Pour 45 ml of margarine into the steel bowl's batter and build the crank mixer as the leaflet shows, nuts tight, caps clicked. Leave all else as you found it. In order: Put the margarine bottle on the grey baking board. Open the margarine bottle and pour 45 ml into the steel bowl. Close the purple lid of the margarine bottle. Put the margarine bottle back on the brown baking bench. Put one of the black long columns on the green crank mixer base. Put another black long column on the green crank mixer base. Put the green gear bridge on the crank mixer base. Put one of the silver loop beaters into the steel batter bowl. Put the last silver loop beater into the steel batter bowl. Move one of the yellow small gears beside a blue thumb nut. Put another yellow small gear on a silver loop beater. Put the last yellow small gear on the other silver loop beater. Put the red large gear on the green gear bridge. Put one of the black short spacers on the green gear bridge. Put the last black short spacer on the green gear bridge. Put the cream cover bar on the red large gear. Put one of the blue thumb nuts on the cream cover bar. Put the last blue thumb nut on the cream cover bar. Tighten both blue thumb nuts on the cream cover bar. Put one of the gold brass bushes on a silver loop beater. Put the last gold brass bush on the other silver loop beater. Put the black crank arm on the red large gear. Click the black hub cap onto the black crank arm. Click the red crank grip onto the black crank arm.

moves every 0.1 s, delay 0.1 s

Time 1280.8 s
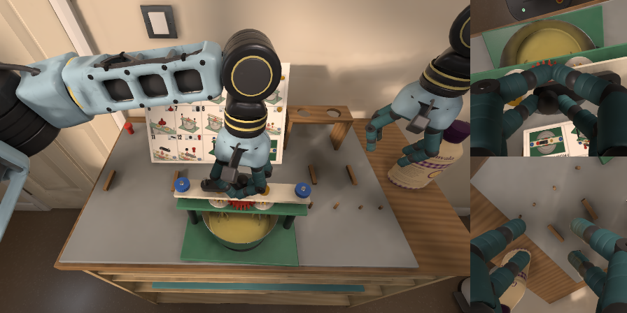C550 R573580321500600501424499565040t519472631i519528632m481528631r481472631e619547263 L500588305496599486404500527000t519510628i519496626m481484630r481515630e427543302 E500550

Lt500507503i500490504m500503499r500496499
Lt500496498i500506497m500516493r500484493
Lt500485493i500521489m500527487r500473486
Lt500484492i500523487m500529485r500471484
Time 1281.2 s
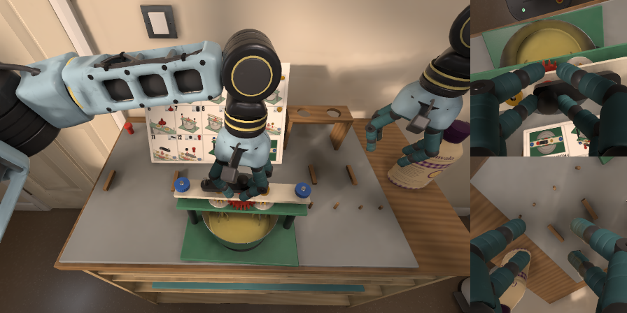C550 R573580321500600501424499565040t519472631i519528632m481528631r481472631e619547263 L500588305496599486404500527000t519509627i519496625m481484630r481515630e427543302 E500550

Lt500490495i500515491
Lt500496499i500505497m500521491r500479490
Lt500503502i500496502m500511496r500489496
Lt500509504i500487505m500502500r500498500
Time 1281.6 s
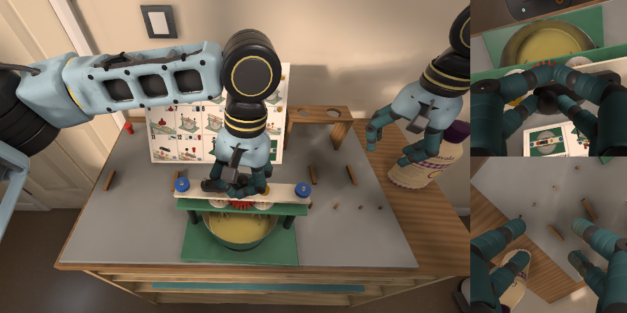C550 R573580321500600501424499565040t519472631i519528632m481528631r481472631e619547263 L500588305496599486404500527000t519510628i519495626m481484630r481515630e427543302 E500550

Lt500508503
Lt500507502i500490504m500501500r500500499
Lt500506501i500491502m500498500r500503500
Lt500507501i500491502m500495500r500506500
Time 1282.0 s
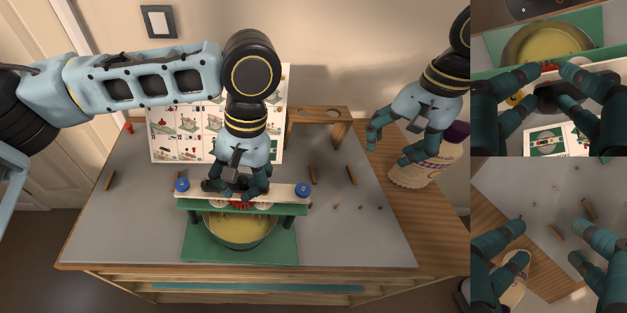C550 R573580321500600501424499565040t519472631i519528632m481528631r481472631e619547263 L500588305496599486404500527018t519518631i519484630m481482631r481517631e427543302 E500550

Lr500506501
Lr500506500
Lt500501500i500498500r500504500
L499497498r500503500
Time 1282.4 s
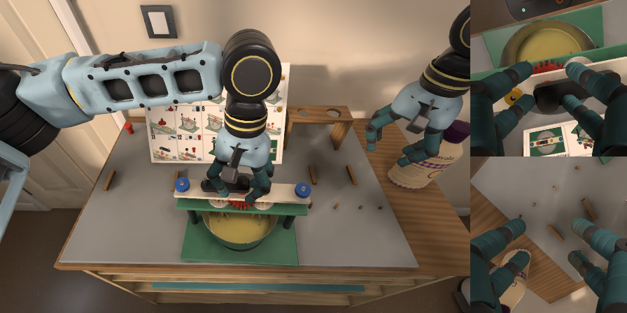C550 R573580321500600501424499565040t519472631i519528632m481528631r481472631e619547263 L500588305496599486404500527030t519523631i519477631m481478631r481523631e427543302 E500550

L499493498t500499500r500500501
L499489499r500499500
L499487499i500501500
L499487499
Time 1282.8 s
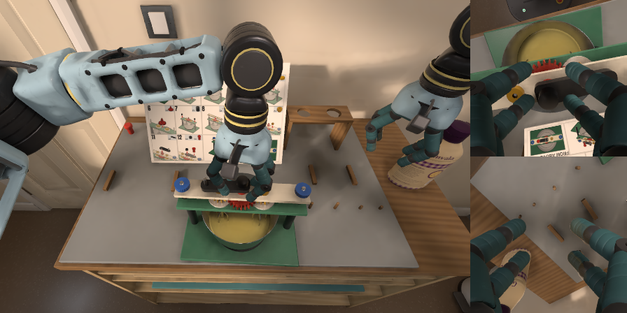C550 R573580321500600501424499565040t519472631i519528632m481528631r481472631e619547263 L501585304496599486404500527029t519523631i519477631m481478631r481523631e427542302 E500550

L499489498
L499493498
hold
hold
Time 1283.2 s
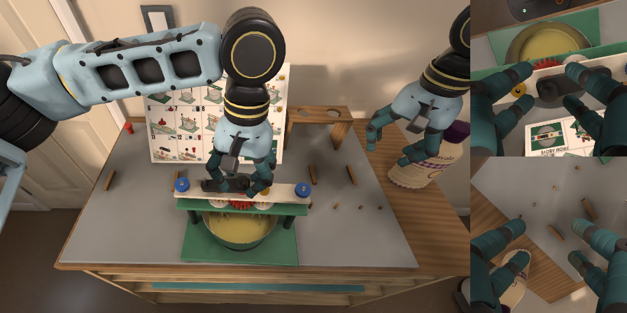C550 R573580321500600501424499565040t519472631i519528632m481528631r481472631e619547263 L501582304496599486404500527028t519522631i519478631m481478631r481523631e428541302 E500550

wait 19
Lt500496500i500503500m500503500r500497500
Lt500495500i500505500m500505500r500495500
Lt500495500
Lt500495500i500505500m500505500r500496500
Lt500495500i500505500m500505500r500496500
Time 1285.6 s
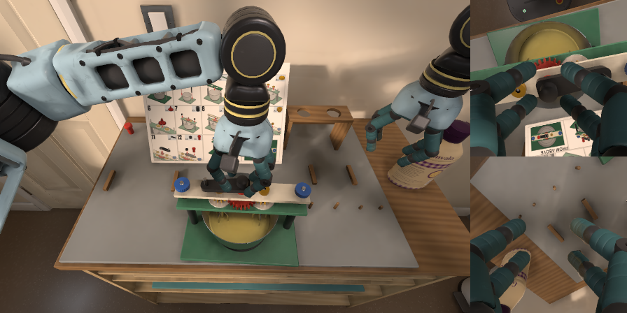C550 R573580321500600501424499565040t519472631i519528632m481528631r481472631e619547263 L501582304496599486404500527019t519517631i519482631m481482631r481519631e428541302 E500550

Lt500495500i500505500m500505500r500496500
Lt500495500i500505500m500505500r500496500
Lt500495500i500505500m500505500r500496500
Lt500495500i500505500m500505500r500496500
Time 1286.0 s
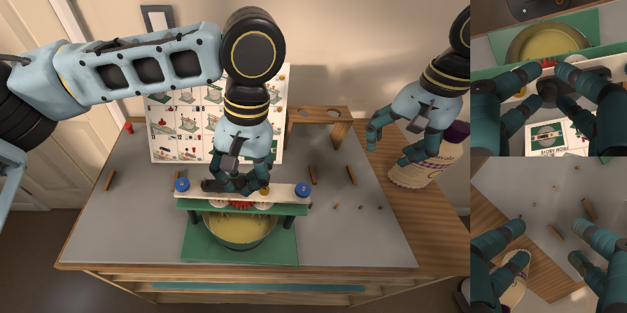C550 R573580321500600501424499565040t519472631i519528632m481528631r481472631e619547263 L501582304496599486404500527006t519510631i519488631m481488631r481514631e428541302 E500550

Lt500495500i500505500m500505500r500496500
Lt500495500i500505500m500505500r500496500
Li500505500m500505500r500496500
Lr500496500
